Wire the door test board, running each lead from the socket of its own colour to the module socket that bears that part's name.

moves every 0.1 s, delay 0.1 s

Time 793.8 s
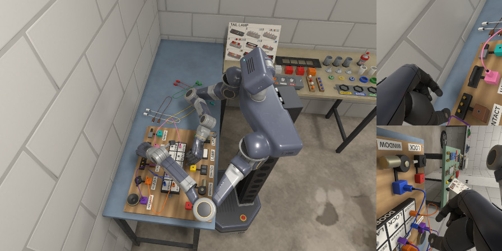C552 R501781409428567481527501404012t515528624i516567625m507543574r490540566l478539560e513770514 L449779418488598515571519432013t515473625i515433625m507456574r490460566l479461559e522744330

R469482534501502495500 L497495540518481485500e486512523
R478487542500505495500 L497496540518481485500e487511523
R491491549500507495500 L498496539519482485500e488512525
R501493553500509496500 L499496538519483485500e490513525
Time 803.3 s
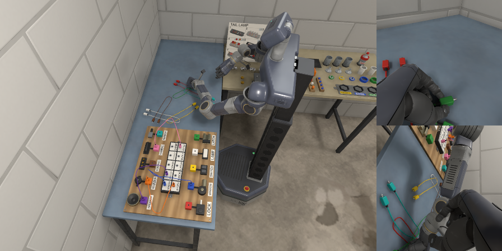C552 R556776573445578529452499412012t515528624i516567625m507543574r490540566l478539560e664744614 L519820605537574556583500445003t516466625i516440626m507456574r490460566l479461559e536768485

Lt501491497i502510497m500500497r500500497
Lt500494498i501507498m500500497r500500497l501499498
Lt500492498i501508498m500500497l501499498
Li501509497m500500497r500500497l501499498
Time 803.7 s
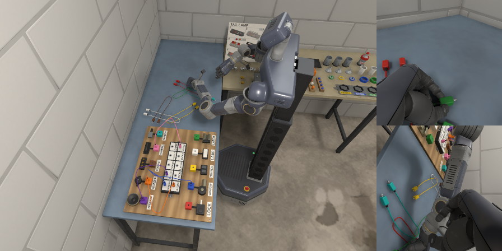C552 R556776573445578529452499412012t515528624i516567625m507543574r490540566l478539560e664744614 L519821605537574556583500445002t515465624i516441626m507456570r490460563l479460556e536768485

Lm500500497r500500497l500500498
Rt500496500i499504500 L501497499
L501491499m500500497r500499497l500500498e495495499
Rt500496500 L501480499501501500500
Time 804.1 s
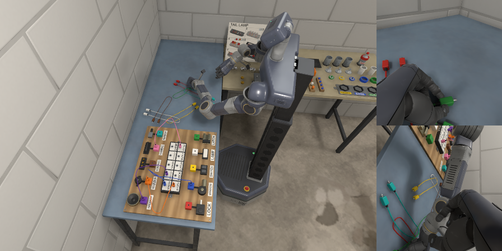C552 R556776573445578529452499412013t515527624i515567625m507543574r490540566l478539560e664744614 L519820605537574556583500445002t515466624i516441625m507456567r490460559l479460554e536768485

Ri500501500 L502468498502502500500m500500497l500499498
L506458498504503499500
L509449498506505498500m500499498r499499499
L511444498508507498500e486487488
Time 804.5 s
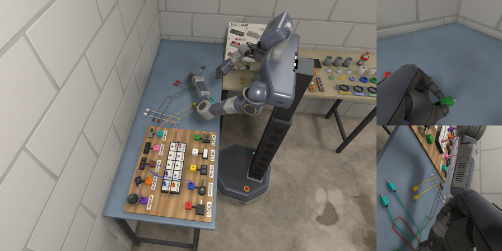C552 R556776573445578529452499412018t515524624i515570625m507543574r490540566l478539560e664745614 L520807605538572558582502443002t515466624i516441625m507456564r490459557l478459552e532765482

L512441497510508498500e486485489
R499500501501502500500 L513441497510509498500t501491497r500498499e488486491
R494500506502506500500 L513440498511509498500e490487494
R487500509503510500500 L514440498511509497500e491487496
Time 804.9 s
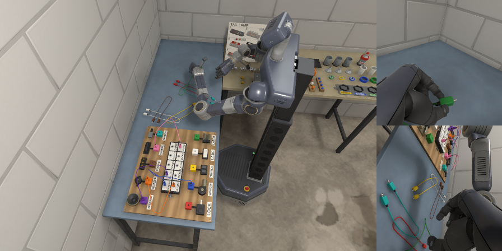C552 R556776573446578530451500413018t515523624i515570625m507543574r490540566l478539560e663745614 L526781605547563562575508434003t515466624i516441625m507455563r490458556l478459551e526760477

R479499513505515500500 L513440498510508497500t501490497e493488499
R475493512506517500500 L512440498510508498500t501491498e494488502
R474483507504515500500 L510440498510508498500e495487505
R477477506500511500500 L508440498509507498500e495484507
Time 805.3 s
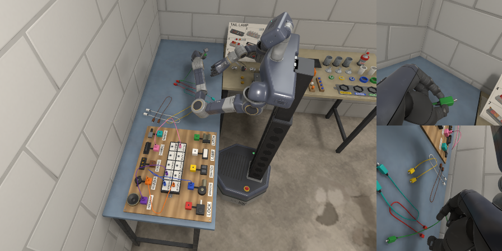C552 R548775579454576546435505425018t515523624i515570625m507543574r490540566l478539560e648753619 L532754604557551564567517427002t515465624i516441625m507455563r490457556l478459551e523754476

R483476512497507501500 L508439498507507498500e495481510
R490479517496504502500 L508438498507507499500e496479513
R495485517496503501500 L508438499507506499500e498479514
R498492512497502501500 L507439499507506498500e499478515
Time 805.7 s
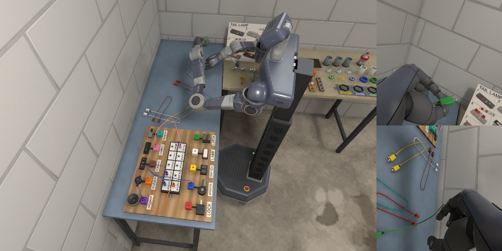C552 R539765585459577548426502433018t515523624i515570625m507543574r490540566l478539560e635750624 L535727604565542563559524423002t515465625i516441625m507455563r490457556l478459551e520745480

R499497504 L506440498507506498500
L505440498507506499500
L505443498506506499500
L505451498505505498500e504477515
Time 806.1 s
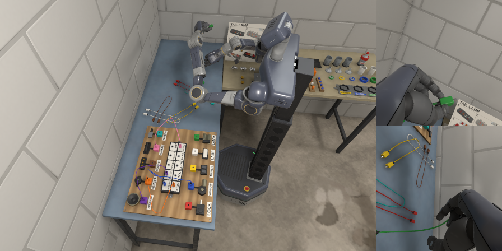C552 R539764588459578547424500434018t515523624i515570625m507543574r490540566l478539560e637750624 L538700604572534560552531420002t515465625i516441625m507455563r490457556l478459551e520735487

L505465498504503499500e503482511
R501499499 L503479498503502500500e502489506
L501491498
hold
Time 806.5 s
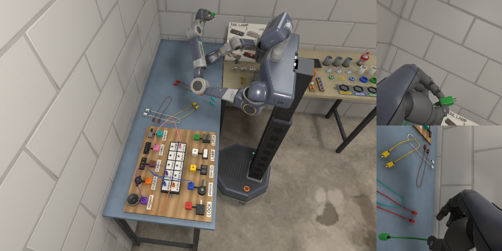C552 R539764588459578547425500434018t515523624i515570625m507543574r490540566l478539560e637750624 L539684604576530558548535419002t515465625i516441625m507455563r490457556l478459551e522727492

hold
hold
hold
hold
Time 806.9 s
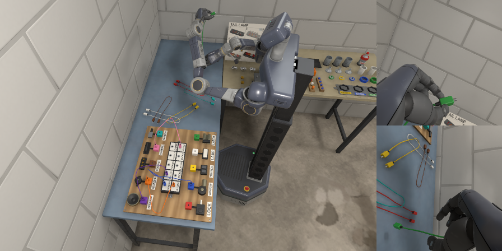C552 R538764588459578547425500434018t515523624i515570625m507543574r490540566l478539560e637750624 L539683604576530558548535419002t515465625i516441625m507455563r490457556l478459551e522727492

L502500498
hold
hold
hold
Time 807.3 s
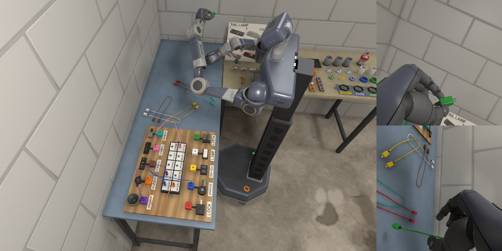C552 R539764588459578547425500434018t515523624i515570625m507543574r490540566l478539560e637750624 L539684604576530558548535419002t515465625i516441625m507455563r490457556l478459551e522727492

hold
hold
hold
hold
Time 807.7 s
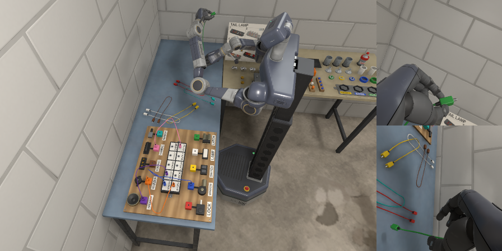C552 R539764588459578547425500434018t515523624i515570625m507543574r490540566l478539560e637750624 L539684604576530558548535419002t515465625i516441625m507455563r490457556l478459551e522727492

hold
hold
hold
hold
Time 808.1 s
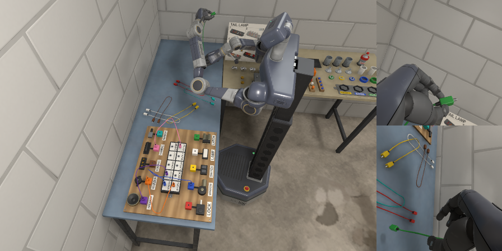C552 R539764588459578547425500434018t515523624i515570625m507543574r490540566l478539560e637750624 L539684604576530558548535419002t515465625i516441625m507455563r490457556l478459551e522727492

hold
hold
hold
hold
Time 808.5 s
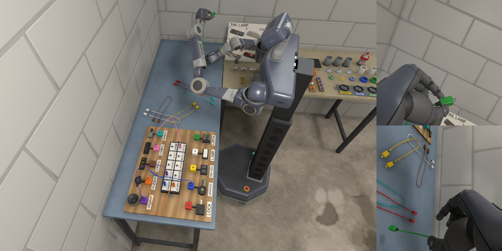C552 R539764588459578547425500434018t515523624i515570625m507543574r490540566l478539560e637750624 L539684604576530558548535419002t515465625i516441625m507455563r490457556l478459551e522727492

hold
hold
hold
hold
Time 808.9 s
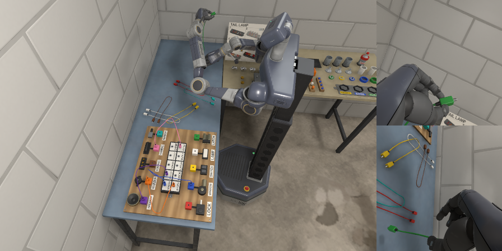C552 R539764588459578547425500434018t515523624i515570625m507543574r490540566l478539560e637750624 L539684604576530558548535419002t515465625i516441625m507455563r490457556l478459551e522727492

Lt502491497i501507498
hold
hold
hold
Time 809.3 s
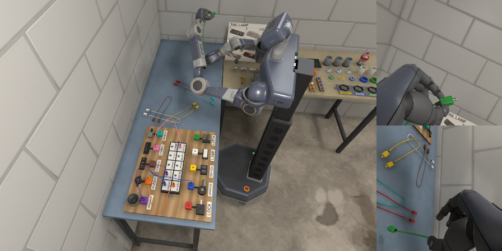C552 R539764588459578547425500434018t515523624i515570625m507543574r490540566l478539560e637750624 L539684604576530558548535419002t516465624i516441626m507455563r490457556l478459551e522727492

hold
hold
hold
hold
hold
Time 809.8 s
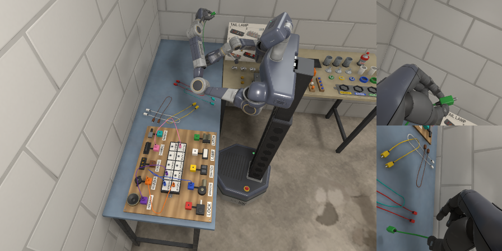C552 R539764588459578547425500434018t515523624i515570625m507543574r490540566l478539560e637750624 L539684604576530558548535419002t516465624i516441626m507455563r490457556l478459551e522727492

hold
hold
R499508499501500500500
R498519501502501501500
R495532503503503502500
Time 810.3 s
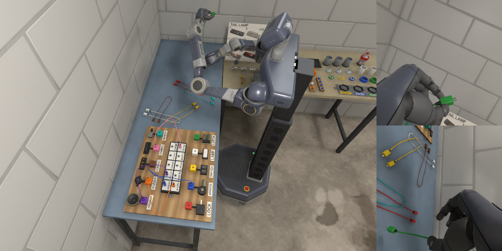C552 R538766589459578548424500434018t515523624i515570625m507543574r490540566l478539560e637751624 L539684604576530558548535419002t516465624i516441626m507455563r490457556l478459551e522727492

R493543504504504503500
R492550504505505504500 Lt500492497i501509497
R492552504505505504500
R492549505505504504500
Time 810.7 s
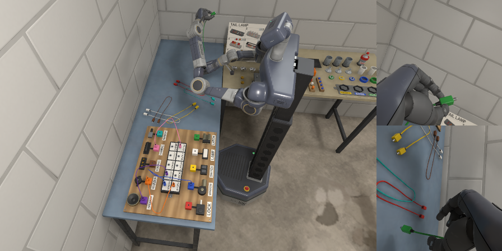C552 R535783591459573554421500439018t515523624i515570625m507543574r490540566l478539560e642764615 L539684604576530558548535419002t516465624i516441626m507455563r490457556l478459551e522727492

R491544506505503504500
R490533509503502502500
R490521512502501501500
R490512514
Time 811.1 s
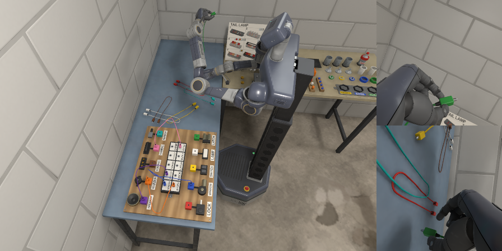C552 R531802595459568561418500443018t515523624i515570625m507543574r490540566l478539560e645775604 L539684604576530558548535419002t515466624i516441625m507455563r490457556l478459551e522727492

R491506514
R493502510
R496501506
L501499497
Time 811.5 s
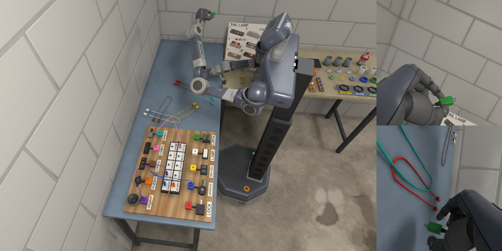C552 R526806601458567561417501444018t515523624i515570625m507543574r490540566l478539560e643774606 L539684604576530558548535419002t515466624i516441625m507455563r490457556l478459551e522727492

hold
R501499499
hold
hold
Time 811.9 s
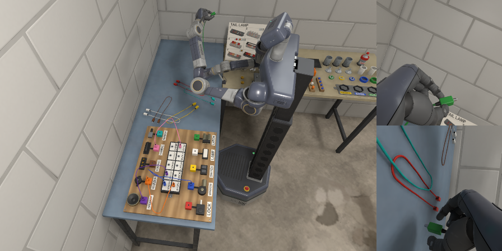C552 R526807602458567561418500443018t515523624i515570625m507543574r490540566l478539560e643774606 L539684604576530558548535419002t515466624i516441625m507455563r490457556l478459551e522727492

R502496499500501501500
R504493499500502501500
R504494498
hold
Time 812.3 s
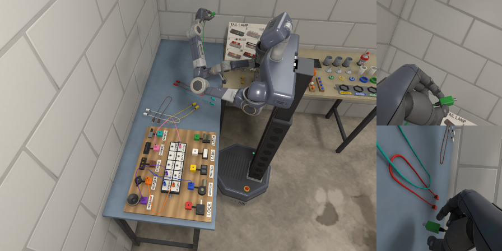C552 R527805602459567562417499445018t515523624i515570625m507543574r490540566l478539560e643774606 L539684604576530558548535419002t515466624i516441625m507455563r490457556l478459551e522727492

hold
hold
Rt500505500i500496500
hold
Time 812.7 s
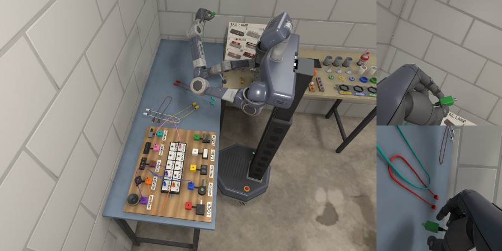C552 R527805602459567562417500445018t515523624i515570625m507543574r490540566l478539560e644774606 L539684604576530558548535419002t515466624i516441625m507455563r490457556l478459551e522727492

Ri500496500
Rt500504500i500496500
Rt500503500i500496500
Rt500503500i500496500
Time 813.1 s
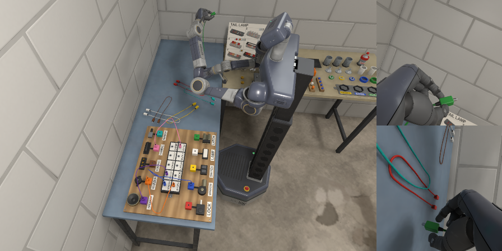C552 R527805602459567562417500445010t515529624i515565625m507543574r490540566l478539560e644774606 L539684604576530558548535419002t515466624i516441625m507455563r490457556l478459551e522727492

Rt500503500i500496500
Rt500504500i500495500
hold
Rt500504500i501495500
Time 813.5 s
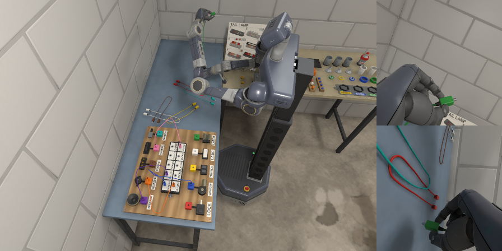C552 R527805602459567562417500445005t515532624i515561625m507543574r490540566l478539560e644774606 L539684604576530558548535419002t515466624i516441625m507455563r490457556l478459551e522727492

Rt500502499i501497499
Rt500508497i501491497m500500498r500501498l501500498
Rt501514496i502486495m500500497r500500497
Rt501515496i502485495l501501497
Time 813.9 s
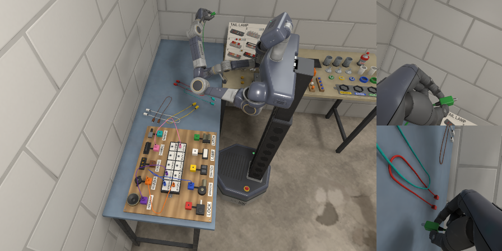C552 R527805602459567562417500445002t515534624i516558625m507543573r490540565l479539559e644774606 L539684604576530558548535419002t515466624i516441625m507455563r490457556l478459551e522727492

Rm500500497r500500497
Rm500500497r500500497l501500497
Rm500500497r500500497l500500498 Lt499492498
Rm500500497r500500497l500500498
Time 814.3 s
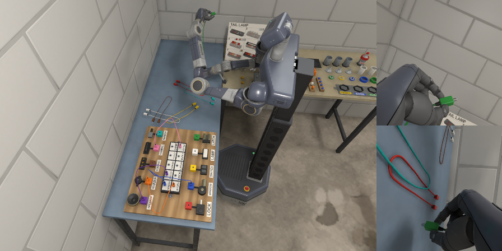C552 R527805602459567562417500445001t515534624i516558625m507544570r490540561l479539556e644774606 L539684604576530558548535419002t515466624i516441625m507455563r490457556l478459551e522727492

Rm500500497r500500497l500500498
hold
Rm500500497r500501498l500501498
L500503494500500503500
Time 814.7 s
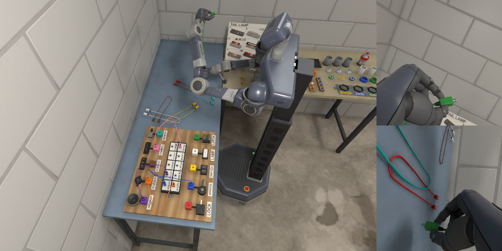C552 R527805602459567562417500445002t515534624i516558625m507544567r490540558l479539553e644774606 L539684604576530558548535419003t514466624i516441625m507455563r490457556l478459551e522727492

L498508488500499507500
Rm500501498r499501499l500501499 L495516479499498514500t502491498
L492525469498497521500
L490531462498497526500t502489497i502510497
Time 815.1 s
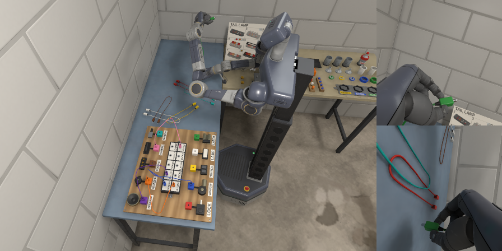C552 R527805602459567562417500445002t515534624i516558625m507544564r490541557l478541552e644774606 L538688599571539559544540420003t514466624i516441625m507455563r490457556l478459551e519729487

Rr500501499l500501499 L490534459498497528500t501488496i502512496e489510460
R499497494501500499500 L490535459497497529500t501486495i502514495e491508457
R495492488501499498500 L490536460497497530500t502484494i503515494e494508457
R490484477501497498500 L491537463497499530500t502483494i503517493
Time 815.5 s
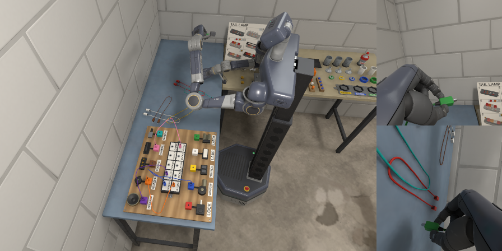C552 R526804600459567562417501445002t515534624i516558625m507545563r490542556l478542551e643774606 L531706580541569560527554420002t515465624i516441625m507455563r490457556l478459551e514733469

R485477466501496496500 L491537467495501529500t502482494i503518493
R485473462501495494500 L491538471494503528500
R490471464500492492500 L491539474493504528500e503509475
R502471474499489489500 L491540475493505528500e504507474
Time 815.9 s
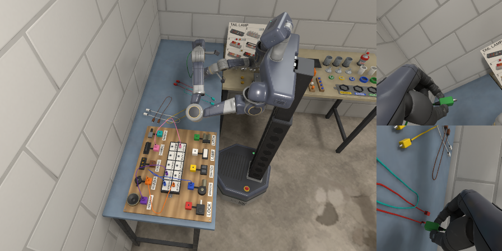C552 R520794586460570560421508439002t515534624i516558625m507545563r490542556l478542551e627775609 L525724566507584554500555416002t514465624i516442625m507455563r490457556l478459551e514738454

R516472485497485486500 L492540475493506528500e505508473
R525471487496482489500 L492541472493507528500e508512471
R526470481496480495500 L490542467493508527500e513517467
R524469472497479502500e509489507 L489543462493509526500e518520462
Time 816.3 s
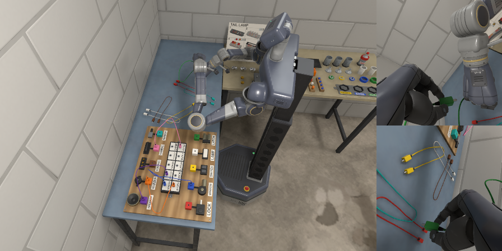C552 R526783579461578549437517424002t515534624i516558625m507545563r490542556l478542551e618763619 L520741556479586547475542413001t514465624i516442625m507455563r490457556l478459551e517743441

R520469462496477508500 L488544459493510526500e522520460
R517469458496477512500 L487544458494510525500e528521459
R515470459496479513500 L488541461494510524500e530518462
R513476467496483511500 L491533469494508520500
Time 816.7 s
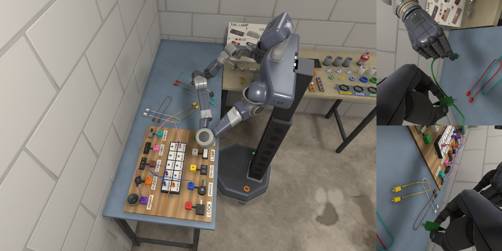C552 R535768560437573525470506405002t515534624i516558625m507545563r490542556l478542551e622760621 L513762536450574545448515416001t514465624i516442625m507455563r490457556l478459551e527752423

R509483478497488508500 L494523478496506514500
R505491488498493504500 L497513488498504507500t503485495i503515495
R502497495 L499505496499501503500t503490497i502510497
Lt502492498i501508498
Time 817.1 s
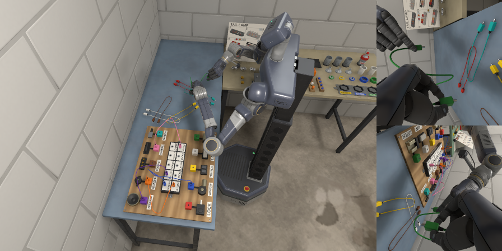C552 R538761551427567512485501401002t515534624i516558625m507545563r490542556l478542551e623761620 L510771528441566546440501420002t515465624i516441625m507455563r490457556l478459551e537757413

hold
hold
Li501509497
hold
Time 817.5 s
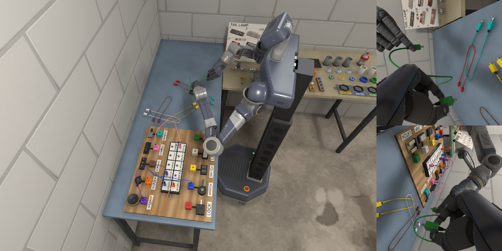C552 R537761551427567512485500401002t515534624i516558625m507545563r490542556l478542551e622761620 L509771528440566545440501420002t515465624i516441626m507455563r490457556l478459551e537757413

L501499501
hold
hold
hold
B500503504
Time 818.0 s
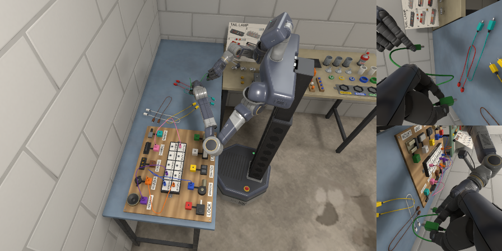C552 R537761551427567512485500401002t515534624i516558625m507545563r490542556l478542551e622761620 L509771529440566545440501420002t515465625i516441626m507455563r490457556l478459551e537757414

B500511516
B499523533
B498533547
B498540558
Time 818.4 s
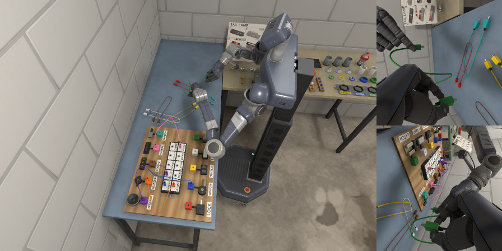C552 R534761544426567507490500401002t515534624i516558625m507545563r490542556l478542551e615761615 L507771520438566541444500417002t515465625i516441626m507455563r490457556l478459551e540757405

B498545565
B497547567
B497545565
B497541560
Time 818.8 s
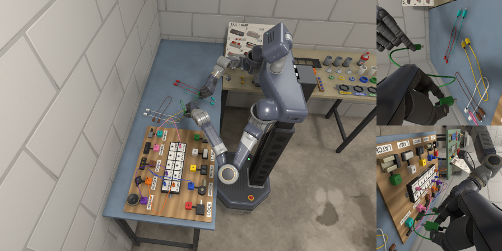C552 R523761509426567495507501400002t515534624i516558625m507545563r490542556l478542551e588761592 L501771481432566531459501409002t515465625i516441626m507455563r490457556l478459551e556757371

B498534551
L501499502 B499525538
B499515523
hold
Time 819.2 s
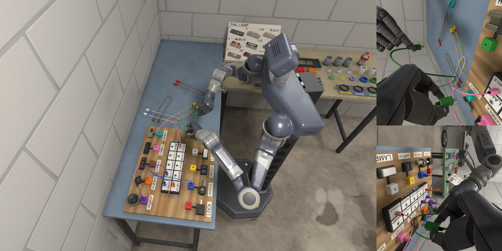C552 R520761472428567482525501403002t515534624i516558625m507545563r490542556l478542551e571761571 L503771441427566518477501403002t515465625i516441626m507455563r490457556l478459551e573757347

hold
hold
hold
hold
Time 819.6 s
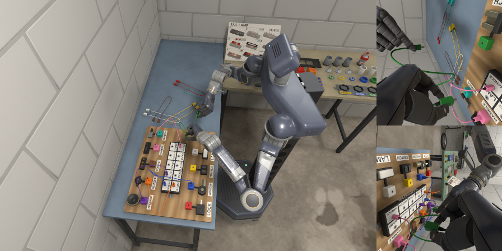C552 R519761472429567481526500403002t515534624i516558625m507545563r490542556l478542551e570761569 L503771440427566517478501402002t515465625i516441626m507455563r490457556l478459551e574757345

hold
hold
hold
hold
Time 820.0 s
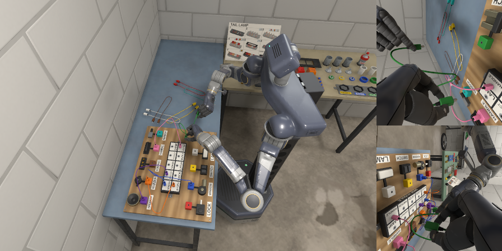C552 R519761471429567481526501403002t515534624i516558625m507545563r490542556l478542551e569761569 L503771439427566517478501402002t515465625i516441626m507455563r490457556l478459551e575757345

hold
hold
hold
R503505496504501500500
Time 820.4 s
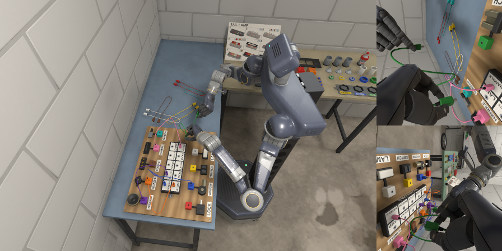C552 R519761471429567481526500403002t515534624i516558625m507545563r490542556l478542551e569761569 L503771439427566517478501402002t515465625i516441626m507455563r490457556l478459551e575757345

R506512492509501499500
R513522486511501498500
R520531481512501497500
R528535478508500496500
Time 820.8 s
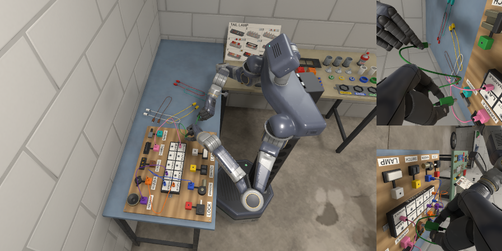C552 R522767468430570490525511404002t515534624i516558625m507545563r490542556l478542551e561759566 L503771439427566517478501402002t515465625i516441626m507455563r490457556l478459551e575757345

R531536479502499495500
R519531490497499496500
R501523503493499498500
R481516516491500501500
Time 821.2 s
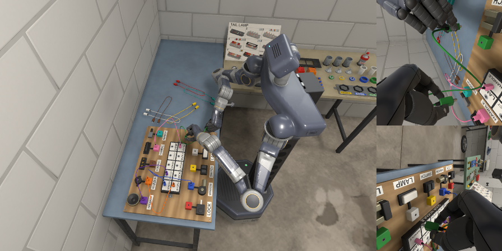C552 R532783460434575493526514405002t515534624i516558625m507545563r490542556l478542551e559766559 L503771439427566517478501402002t515465625i516441626m507455563r490457556l478459551e575757345

R469512525490500504500
R472517523492500504500
R482523516494500503500
R492528508496500502500
